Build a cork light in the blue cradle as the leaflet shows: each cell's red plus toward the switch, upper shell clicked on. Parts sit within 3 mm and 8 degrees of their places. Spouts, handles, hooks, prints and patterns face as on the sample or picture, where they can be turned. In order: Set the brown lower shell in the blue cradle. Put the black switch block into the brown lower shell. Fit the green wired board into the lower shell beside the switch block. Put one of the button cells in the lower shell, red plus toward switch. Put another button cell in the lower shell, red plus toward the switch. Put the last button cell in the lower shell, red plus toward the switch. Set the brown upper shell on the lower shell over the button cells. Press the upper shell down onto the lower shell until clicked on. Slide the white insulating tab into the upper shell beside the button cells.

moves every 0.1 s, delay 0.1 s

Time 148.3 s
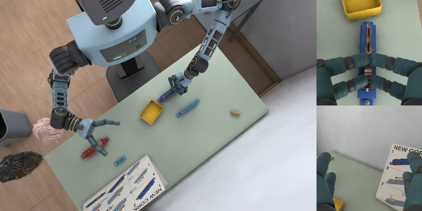C582 R454727248593509463463496407112t519434631i519566631m481566631r481434631e379770323 L525798314449578464440499580000t519507608i519493608m481491609r481509609e581725399

hold
hold
hold
hold
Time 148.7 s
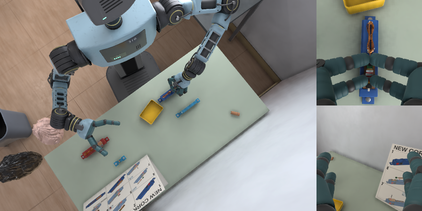C582 R454727248593509463463496407112t519434631i519566631m481566631r481434631e379770323 L525799313455583467440499580000t519507608i519493608m481491609r481509609e581729397

Lt500501500i500500499m500502499
Lt500504500i500496500m500498499r500502499
Lt500508501i500492501m500494500r500507500
Lt500508501i500491501m500493500r500508500
hold
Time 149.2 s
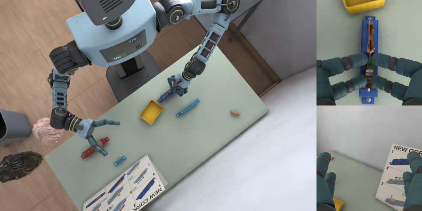C582 R454727248593509463463496407112t519434631i519566631m481566631r481434631e379770323 L525799313455583467440499580010t519514609i519487609m481487609r481513609e581729397

Lt500503500
hold
Lm500499500
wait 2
L499497501t500502500i500497500m500497500r500503500
L499494501
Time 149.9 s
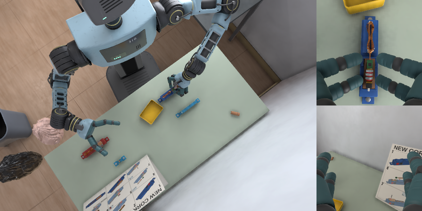C582 R454727248593509463463496407112t519434631i519566631m481566631r481434631e379770323 L525799313455583467440499580017t519517609i519484609m481483609r481517609e581729397

L501491500500499500500t500502500m500498500r500502500
L503489499500498500500
L509490496499493500500
L517493492499487500500
